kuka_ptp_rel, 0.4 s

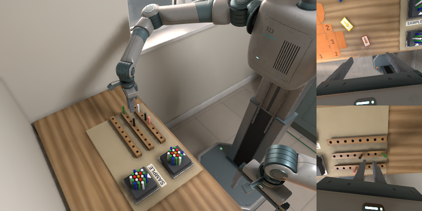R joints 68 58 -89 93 77 -73 49, 583 -414 138, -1 0 -100, -21 -98 0, 26. L joints 76 55 -83 117 -99 90 -119, 529 294 272, 0 0 -100, 0 -100 0, 128. Torso joints 945. Base. Camera 944 355 1049, -39 -56 -73, -82 58 -1

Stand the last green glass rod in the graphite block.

R: PTP_REL {A1 -2.22, A2 0.62, A3 1.15, A4 -8.18, A5 1.74, A6 2.51, A7 -8.96}
L: PTP_REL {A1 -0.01, A2 0.00, A3 0.00, A4 -0.05, A5 0.01, A6 -0.01, A7 -0.04}
